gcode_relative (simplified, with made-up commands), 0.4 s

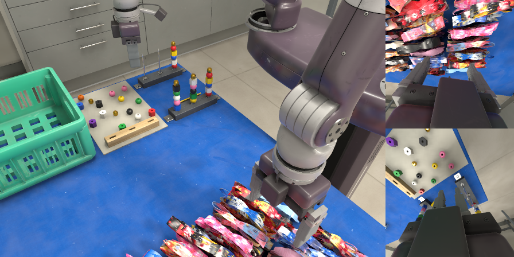R 358 -408 117, -1 0 -100, -38 -93 0, 27. L 373 179 107, 0 0 -100, 0 -100 0, 94. Base. Camera 650 329 566, -41 -61 -68, -83 56 0

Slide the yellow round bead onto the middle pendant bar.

T1 G91 G1 X54.4 Y11.9 Z-47.3 A-0.1 B0.0 C14.7 S26.5
